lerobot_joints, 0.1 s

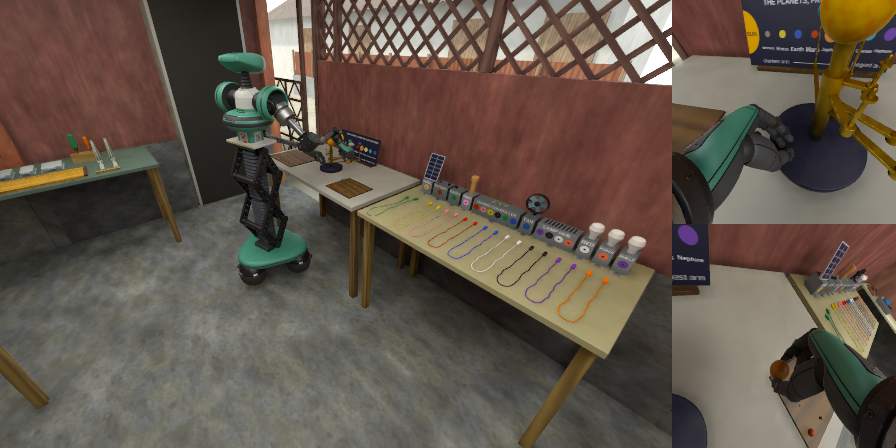R joints 8 47 -17 97 10 -90 90, 430 -450 921, 0 1 -100, 29 -96 -1, 15, tips 15 26 124, 15 69 126, 6 44 65, -10 42 57, -22 42 52. L joints 28 -8 -66 58 -18 -46 106, 454 -199 840, 14 -52 -84, -97 -26 0, 6, tips 15 -36 124, 24 -57 125, 6 -57 125, -10 -41 66, -22 -39 60. Torso joints 412. Base. Camera -1255 -1616 1659, 68 51 -53, 60 -80 -1
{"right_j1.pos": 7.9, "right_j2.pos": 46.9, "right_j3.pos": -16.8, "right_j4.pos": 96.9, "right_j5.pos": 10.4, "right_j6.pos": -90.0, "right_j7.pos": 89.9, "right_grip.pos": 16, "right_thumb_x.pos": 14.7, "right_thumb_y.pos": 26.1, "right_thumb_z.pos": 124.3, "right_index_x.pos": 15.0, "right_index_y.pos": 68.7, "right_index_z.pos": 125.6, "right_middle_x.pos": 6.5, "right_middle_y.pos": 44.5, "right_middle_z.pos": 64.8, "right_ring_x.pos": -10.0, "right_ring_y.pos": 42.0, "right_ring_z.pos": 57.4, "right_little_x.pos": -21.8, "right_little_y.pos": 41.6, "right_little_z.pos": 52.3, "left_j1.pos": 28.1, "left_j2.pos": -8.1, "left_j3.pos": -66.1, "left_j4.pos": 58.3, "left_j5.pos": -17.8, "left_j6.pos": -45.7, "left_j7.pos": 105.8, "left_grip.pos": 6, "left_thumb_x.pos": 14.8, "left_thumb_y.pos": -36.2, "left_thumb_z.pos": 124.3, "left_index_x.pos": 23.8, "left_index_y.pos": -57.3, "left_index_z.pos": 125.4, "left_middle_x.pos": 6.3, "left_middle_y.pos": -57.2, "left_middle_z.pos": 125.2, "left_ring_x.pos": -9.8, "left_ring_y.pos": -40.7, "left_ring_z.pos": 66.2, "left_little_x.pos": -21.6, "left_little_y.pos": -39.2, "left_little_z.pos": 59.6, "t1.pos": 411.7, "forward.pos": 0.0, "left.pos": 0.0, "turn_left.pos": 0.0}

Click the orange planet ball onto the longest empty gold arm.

{"right_j1.pos": 18.5, "right_j2.pos": 41.1, "right_j3.pos": -21.4, "right_j4.pos": 91.9, "right_j5.pos": 7.7, "right_j6.pos": -94.3, "right_j7.pos": 87.5, "right_grip.pos": 0, "right_thumb_x.pos": 14.8, "right_thumb_y.pos": 33.4, "right_thumb_z.pos": 122.4, "right_index_x.pos": 16.5, "right_index_y.pos": 60.0, "right_index_z.pos": 123.6, "right_middle_x.pos": 6.5, "right_middle_y.pos": 44.6, "right_middle_z.pos": 64.8, "right_ring_x.pos": -10.0, "right_ring_y.pos": 42.6, "right_ring_z.pos": 57.4, "right_little_x.pos": -21.5, "right_little_y.pos": 41.6, "right_little_z.pos": 52.3, "left_j1.pos": 28.2, "left_j2.pos": -8.7, "left_j3.pos": -66.1, "left_j4.pos": 55.9, "left_j5.pos": -17.6, "left_j6.pos": -44.6, "left_j7.pos": 106.2, "left_grip.pos": 12, "left_thumb_x.pos": 15.3, "left_thumb_y.pos": -36.1, "left_thumb_z.pos": 125.0, "left_index_x.pos": 24.1, "left_index_y.pos": -57.0, "left_index_z.pos": 126.0, "left_middle_x.pos": 6.2, "left_middle_y.pos": -67.2, "left_middle_z.pos": 129.8, "left_ring_x.pos": -9.8, "left_ring_y.pos": -40.7, "left_ring_z.pos": 66.3, "left_little_x.pos": -21.2, "left_little_y.pos": -39.2, "left_little_z.pos": 60.1, "t1.pos": 411.4, "forward.pos": 0.0, "left.pos": 0.1, "turn_left.pos": 0.0}
